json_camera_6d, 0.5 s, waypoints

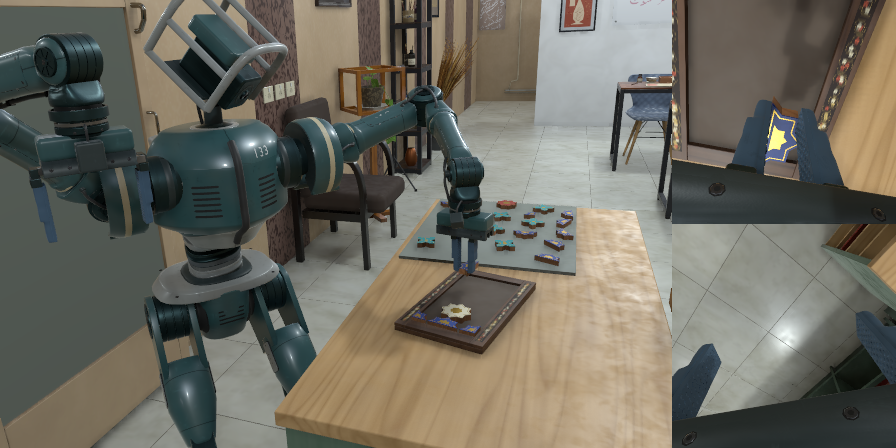R -313 -2 766, 5 94 32, 87 -20 46, 110. L 279 91 1254, 7 94 32, -81 -14 57, 22. Base. Camera 1384, -5 -94 -32
{"right": {"position": [-0.313, -0.002, 0.766], "rotation": [-0.497, -0.257, 0.829, 0.866, -0.204, 0.456], "gripper": 0.110}, "left": {"position": [0.279, 0.091, 1.254], "rotation": [-0.582, 0.300, -0.756, -0.811, -0.139, 0.568], "gripper": 0.022}, "base": [0.000, 0.000, 0.000]}

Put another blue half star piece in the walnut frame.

{"right": {"position": [-0.313, -0.002, 0.765], "rotation": [-0.497, -0.257, 0.829, 0.866, -0.204, 0.456], "gripper": 0.110}, "left": {"position": [0.274, 0.132, 1.157], "rotation": [-0.588, 0.292, -0.755, -0.807, -0.141, 0.574], "gripper": 0.000}, "base": [0.000, 0.000, 0.000]}
